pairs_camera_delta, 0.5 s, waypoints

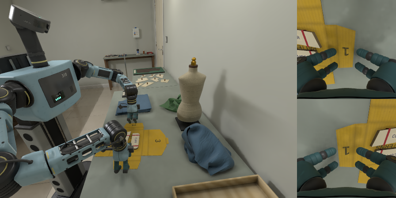R -108 297 630, 7 80 60, 2 -60 80, 39, tips 19 -28 112, 19 28 112, -19 28 112, -19 -28 112. L -99 155 905, 5 95 29, 4 -30 95, 40, tips 19 28 112, 19 -28 112, -19 -28 112, -19 28 112. Base. Camera 564, -6 -89 -45

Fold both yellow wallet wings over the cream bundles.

R: position x=+1 y=+17 z=+11 rotation rx=-0.4 ry=+0.3 rz=-0.4 grip=+1 thumb thumb_x=+0 thumb_y=+0 thumb_z=+0 index index_x=+0 index_y=+0 index_z=+0 middle middle_x=+0 middle_y=+0 middle_z=+0 ring ring_x=+0 ring_y=-1 ring_z=+0 | L: position x=+1 y=+22 z=+5 rotation rx=-0.5 ry=-0.4 rz=-0.2 thumb thumb_x=+0 thumb_y=-1 thumb_z=+0 index index_x=+0 index_y=+0 index_z=+0 middle middle_x=+0 middle_y=+0 middle_z=+0 ring ring_x=+0 ring_y=+0 ring_z=+0 | base forward=+0 left=+0 turn_left=+0.0
